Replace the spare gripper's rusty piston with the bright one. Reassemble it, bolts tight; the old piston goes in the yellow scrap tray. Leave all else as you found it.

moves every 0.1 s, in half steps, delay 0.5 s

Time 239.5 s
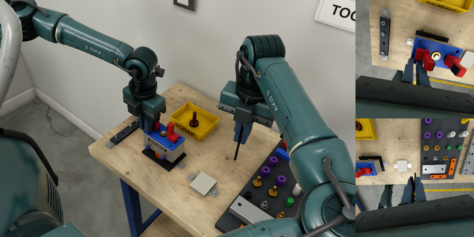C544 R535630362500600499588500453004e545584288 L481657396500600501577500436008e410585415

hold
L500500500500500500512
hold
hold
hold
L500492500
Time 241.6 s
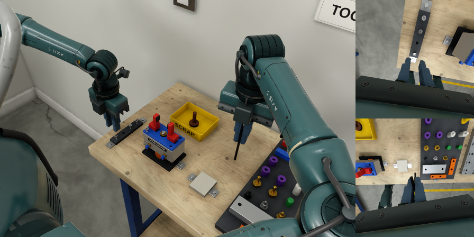C544 R535630362500600499588500453004e545584288 L455668406500600500577500436020e385589421

L500502500
hold
L500500500500502500480
hold
hold
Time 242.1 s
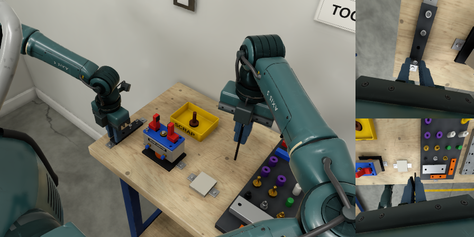C544 R535630362500600499588500453004e545584288 L455678406500600500577500436020e387595421

hold
hold
hold
hold
hold
L500490500
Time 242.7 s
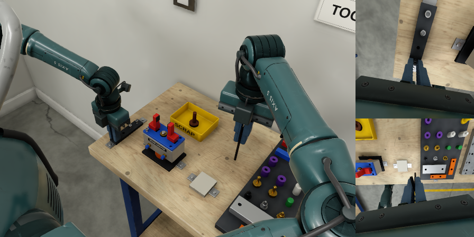C544 R535630362500600499588500453004e545584288 L455678406500600500576500435009e387595421

L500476500
L500456500
L502438498e494466496
L512422494e502460494
L529416487e516462493
L557434476e550468490
L579458465e583476485
L588478455
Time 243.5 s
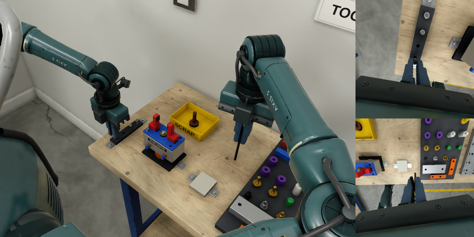C544 R535630362500600499588500453004e545584288 L455672406501600500576500435009e385592421

L588488447
L584498441
L582502439
L578502445
L572502455
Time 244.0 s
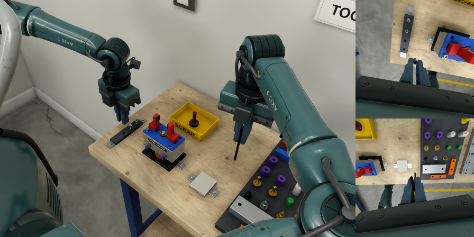C544 R535630362500600499588499453004e545584288 L464655402500600500576500435009e395583418

L553506472e551500468
L532508487e533502479
L516506499
hold
hold
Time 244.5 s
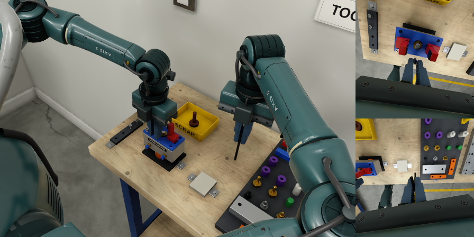C544 R535630362500600499588500453004e545584288 L490653385500600500576500435009e420584410

hold
L496504500
L494510502
L496510502
L498508500500498500500
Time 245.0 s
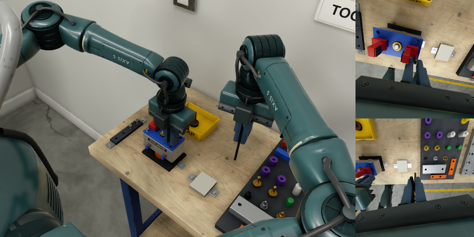C544 R535630362500600499588500453004e545584288 L498654382500600500576500435009e428585405

L500510500
L500512500
L500510500
L500508500
hold
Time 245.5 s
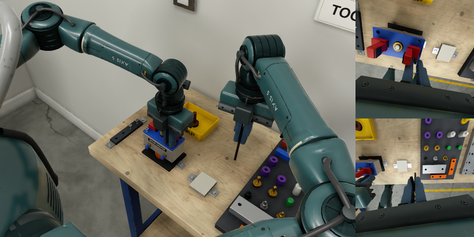C544 R535630362500600499588500453004e545584288 L497656382500600500576500435009e428586406

hold
L500500502
hold
L500500502500500500512
hold
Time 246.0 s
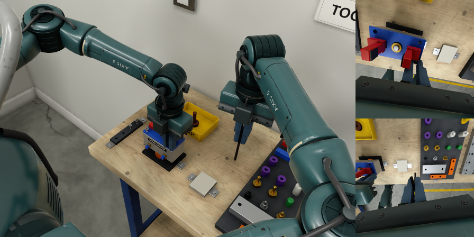C544 R535630362500600499588500453004e545584288 L497659381500600500577500436009e428587406

hold
hold
L500498498
L500486498
L494474500
L468472513
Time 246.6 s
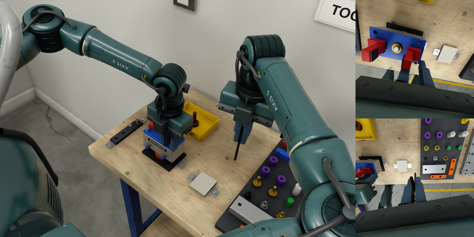C544 R535630362500600499588500453004e545584288 L497659382501600500577499436020e428587406

L439478530
L422488547
L418496561
L423502569e417496531
L433504578
L457508588500500502500
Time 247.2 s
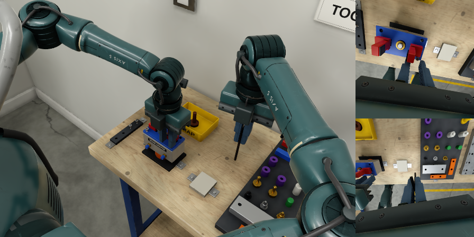C544 R536630362500600499588500453004e545584288 L494654383501600500577500436020e424585408

L480516597
L492528598
L497538588
L500556560
L501572532
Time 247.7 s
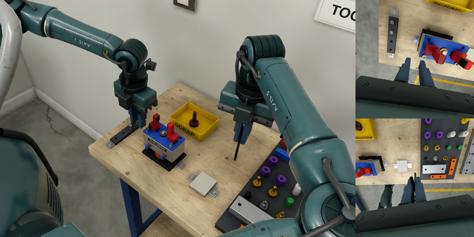C544 R535630362500600499588500453004e545584288 L474653400501600500577499436020e401583417

L502572512e514528501
L500560502
L500544498
L500530500
L500516500
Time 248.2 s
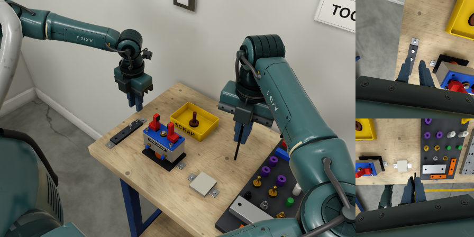C544 R535630362500600499588500453004e545584288 L471662424500600500577500436020e397591420

hold
hold
L500500500500500500480
hold
hold
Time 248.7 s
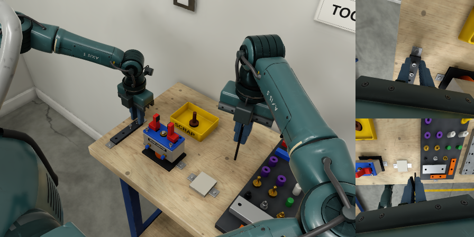C544 R535630362500600499588500453004e545584288 L471677425500600500577500436020e400597420

hold
hold
hold
L500488500
L500476500
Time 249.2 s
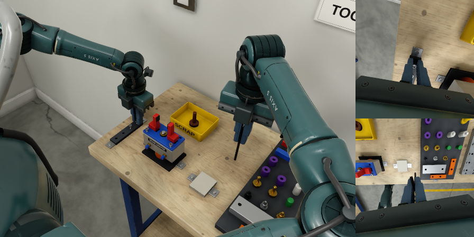C544 R535630362500600499588500453004e545584288 L471678425500600500577500436010e400598420

L500458500
L502440498
L510422492
L521416483
L543432464
L564456444
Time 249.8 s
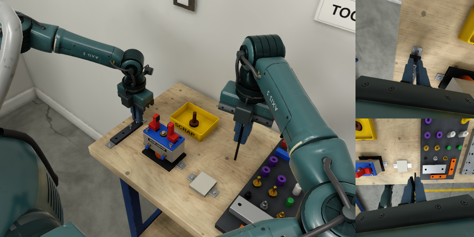C544 R535630362500600499588500453004e545584288 L471675425500600500577500436008e400596420

L574476437e575482473
L577488433
L577496433
L575502433
L567504432
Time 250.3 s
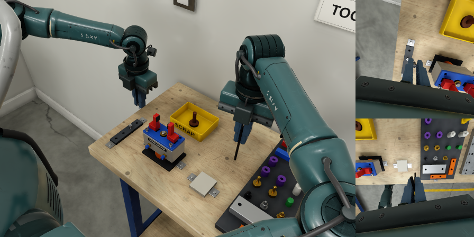C544 R535630362500600499588499453004e545584288 L476656421500600500577500436008e402588418

L556502436
L536506453
L515510473
L502508490
hold
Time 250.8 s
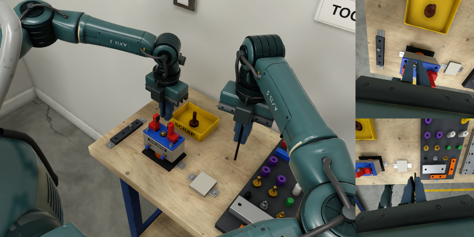C544 R535630362500600499588499453004e545584288 L495653404500600500577500436008e423587409

L500500500
hold
hold
L500504500
L502508500502502500500
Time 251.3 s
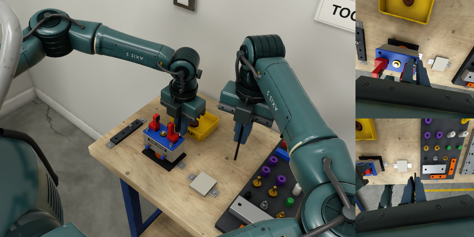C544 R535630362500600499588500453004e545584288 L505654391500600500577500436008e432588403

L502510500
L500510500500500500500
L500510500
L500510500502500502500
L500510498
L500510498
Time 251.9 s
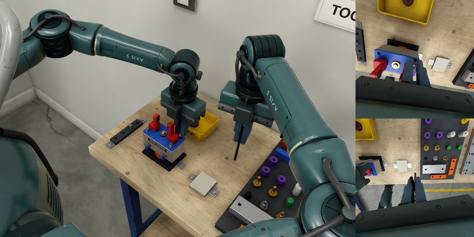C544 R535630362500600499588500453004e545584288 L505656391500600501576501435008e432589403

hold
hold
hold
hold
L500500500498500500512
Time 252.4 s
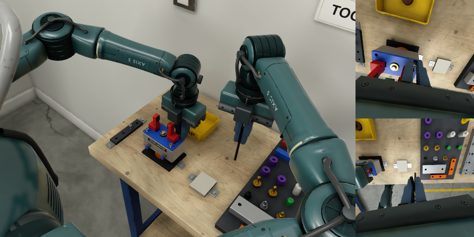C544 R535630362500600499588500453004e545584288 L506658391499600501576502435008e433590402

hold
hold
hold
hold
hold
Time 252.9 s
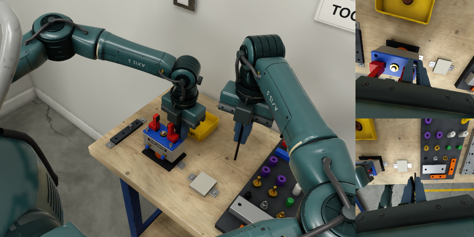C544 R535630362500600499588500453004e545584288 L505659391499600502576502435008e433590403

L500496500
L502484500
L498472508
L477472533
L454480560
L433488576e430484543
L421496575e418488545
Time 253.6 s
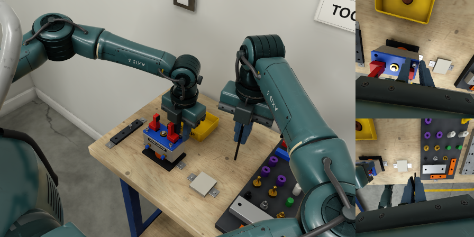C544 R535630362500600499588500453004e545584288 L505658391499600501576501435020e433590403

L413504569e412490541
L408510561500500500500
L404520548
L409534537
L433556522
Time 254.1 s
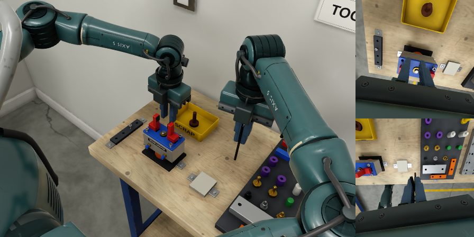C544 R535630362500600499588500453004e545584288 L494653405499600501576501435020e423587409

L464574511498500500500
L486578505
L496568502
L500550500
L502534500502500500480
